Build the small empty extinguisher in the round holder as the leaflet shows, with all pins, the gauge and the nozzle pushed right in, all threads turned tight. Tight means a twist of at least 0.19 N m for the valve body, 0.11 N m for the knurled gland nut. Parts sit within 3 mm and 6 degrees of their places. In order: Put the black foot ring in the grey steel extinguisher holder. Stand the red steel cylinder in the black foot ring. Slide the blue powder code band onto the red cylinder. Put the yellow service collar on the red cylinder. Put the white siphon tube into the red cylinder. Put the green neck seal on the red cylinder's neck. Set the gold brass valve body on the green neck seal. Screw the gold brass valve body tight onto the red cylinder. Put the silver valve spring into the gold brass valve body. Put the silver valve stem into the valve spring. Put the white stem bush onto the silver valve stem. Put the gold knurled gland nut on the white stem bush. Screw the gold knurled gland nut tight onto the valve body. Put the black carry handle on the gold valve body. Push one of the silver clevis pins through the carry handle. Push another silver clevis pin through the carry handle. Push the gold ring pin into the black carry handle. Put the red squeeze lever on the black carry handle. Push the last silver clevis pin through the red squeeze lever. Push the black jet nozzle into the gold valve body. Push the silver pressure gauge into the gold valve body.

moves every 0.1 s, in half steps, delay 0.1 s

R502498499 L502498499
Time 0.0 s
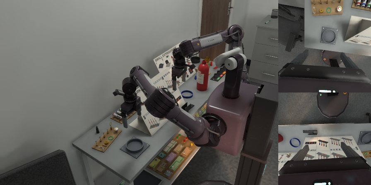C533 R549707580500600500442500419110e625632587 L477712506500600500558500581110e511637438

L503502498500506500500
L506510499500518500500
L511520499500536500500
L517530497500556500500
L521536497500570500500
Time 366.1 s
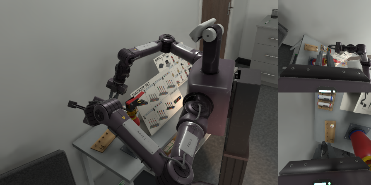C533 R450708553463593497585533458019e537641596 L441659470478550584548431554013e514656373

hold
hold
hold
hold
hold
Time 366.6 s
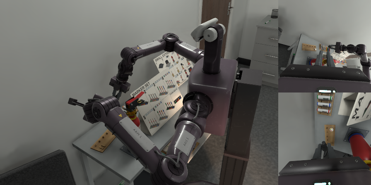C533 R450708553463593499584533457019e537641596 L440660471480550584549430553013e513656373

R511498491492504498500e498494497 L506496503
R515498473480510493500e498494497
R521500451466516485500e497506499
R523500434454522480500e493524499 L502500499
R517502421447524475500e486538496
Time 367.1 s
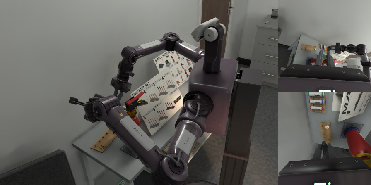C533 R454708546470594484581517444019e538642597 L440660471480550584549431553013e513656373

R511504413443522472500e476548486
R504504410444520470500e473550481
R500502410445520467500e470552476
R498498416446516466500e470550471
R500496422446512466500
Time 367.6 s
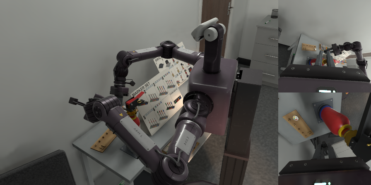C533 R456709522490581442564461434019e531656592 L440660471480550584549431553013e513656373

R506494433446510466500
R509490440446508466500
R516490447447504463500
R521488456449502462500
R526486465454500464500
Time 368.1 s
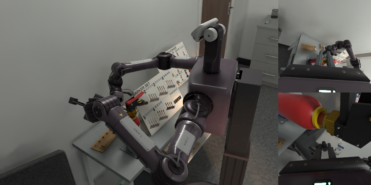C533 R458707505508544411537415462019e528671584 L440660472480550584549431553013e513656373

R531486473460498465500
R528490484470498476500
R523492492480498486500
R515494498491498492500
R509496500495498496500
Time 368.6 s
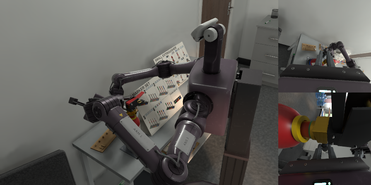C533 R463705500516515402515402487019e528679582 L440660471480550584549431553013e513656373

hold
hold
hold
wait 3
R506498499
hold
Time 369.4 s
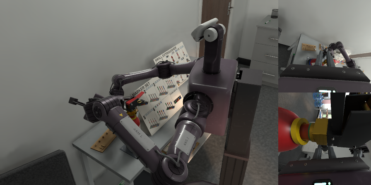C533 R464705500517513402514402489019e528679581 L440660471480550584549431553013e513656373

hold
hold
R504498502
R505498504
R507498505
R508498507
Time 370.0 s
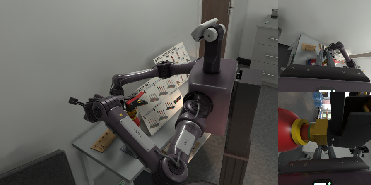C533 R464705500517513402514402489019e528679581 L440660471480550584549431553013e513656373

R508498507
R510498506e505494509
R510498506e506492510
R507498505e503494505
R505498502e500496500
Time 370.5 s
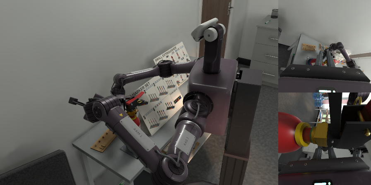C533 R465705502517513402514402489019e530679584 L440660472480550584549431553013e513656373

Re498496497
hold
hold
R506500503
R507500505
R509498508502502499500
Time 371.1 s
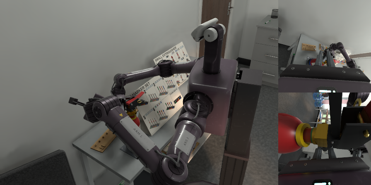C533 R466705502517513402514402489019e530679585 L440660471480550584549431553013e513656373

R512498509
R512498509
R511498507
R507498505
hold
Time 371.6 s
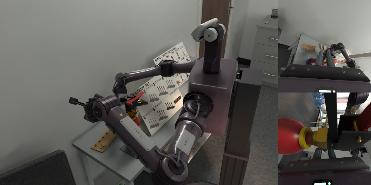C533 R467705504516514402513402488019e533680587 L440660471480550584549431553013e513656373

R505500502
hold
hold
hold
R504498502500500500510 L504498502500500500529
R504498502500500500508
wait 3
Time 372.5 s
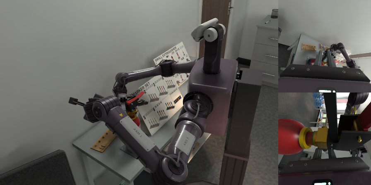C533 R467705504516514402513402488021e533680588 L440660472480550584549431553031e513656373

R504498500
R504498502 L502500508497502502500
R503496510 L501500522490506506500
R500494525 L500506548480514509500
R498492538 L501514575468522516500
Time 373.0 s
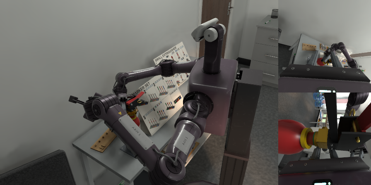C533 R467705506516514402513402488027e533679588 L440660475481554582552435555042e506653377

R496484550 L501528591462530522500
R500472557497502499500e504464519 L505542594463536523500
R504456560493508499500e521478534 L507556586466538521500
R508438562489510501500e531488535 L511568576471538521500
R511432568485514502500e543502540 L514578570480536521500
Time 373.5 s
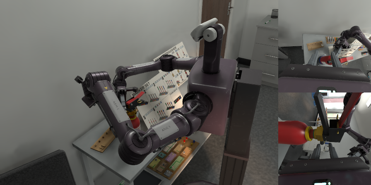C533 R466697521512510401512401491027e537673596 L439672499492576564579466550042e484644398

R514434573482520501500e555526540 L512586562485532518500
R517442580481526499500e570546539 L512590558490530515500
R523450586481530499500e586558534 L512592558494528515500
R533460587484536500500e604568529 L513592555496526514500e478518547
R545468583493542499500e622566521 L513592552497524511500e478520547
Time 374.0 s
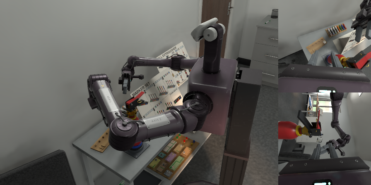C533 R468682540492496400512401503027e554682605 L441694514498583556594483529042e477646409

R555476577502544496500e632548515 L511594551499522510500e479528549
R564488569510542494500e631530509 L510594550500522509500e481534552
R570502564516538491500e629508505 L507594549502520508500e484536553
R576516561519534489500e626486503 L505594550502518508500e486538556
R574526554518524492500e614472498 L505594550504518507500e488540560
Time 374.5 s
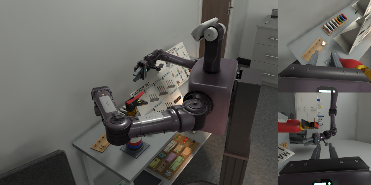C533 R485679564451504413506401492027e598692610 L443724530503584555600492506042e470656425

R568534547513514495500 L505594550504516507500e492542562
R556532537507508496500 L503594551504516507500e496544566
R539524524 L503594551504516507500
R523514512500500500500 L502584545503512505500
L502566536504508502500
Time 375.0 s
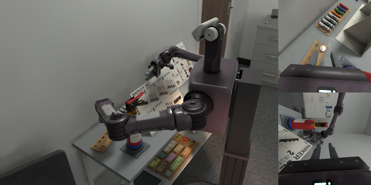C533 R499686575443514419501402483027e615688608 L445750545507583555599498489042e469668443

R503500498 L502544524504506502500
L501522511
L501506502
L501500497501500502500
hold
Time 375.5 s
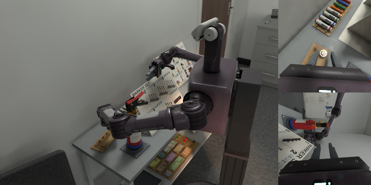C533 R500687575443514419501402483027e615688608 L445759550508582556599500485042e470672448

L501498497500500500500
hold
hold
L501496497
R501498493 L499496494
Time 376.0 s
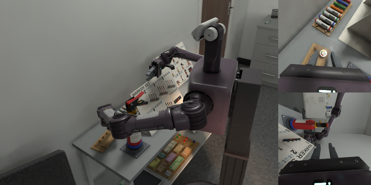C533 R500687575443514419501402483027e615688608 L445759550508582556599500485042e470671448

hold
L500498496
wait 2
L501500497
L499504498
L500512500
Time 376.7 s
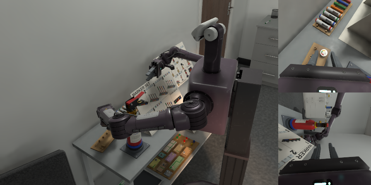C533 R500687575443514419501402483027e614688608 L444759549508582556599500485042e470672448

L500522504
L501528506
L504526507
L502520503
L501512502
